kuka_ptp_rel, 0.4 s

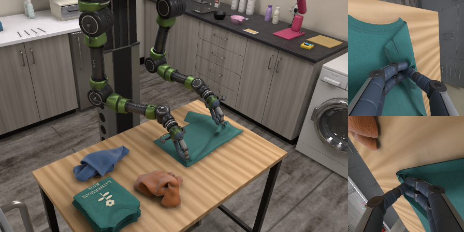R joints -28 -8 99 -75 -42 -91, 570 -91 851, 67 -1 -74, -70 32 -64, 0, tips 0 -4 145, 12 7 146, -12 4 146. L joints 4 -22 116 52 -20 116, 518 213 883, 67 -1 -74, 70 -31 64, 0, tips 0 6 144, 12 -5 147, -12 -4 146. Torso joints 637. Base. Camera 1355 -949 1851, -60 58 -56, 67 74 5

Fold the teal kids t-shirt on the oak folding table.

L: PTP_REL {A1 -0.69, A2 4.82, A3 -1.60, A4 -6.98, A5 -1.75, A6 7.44}
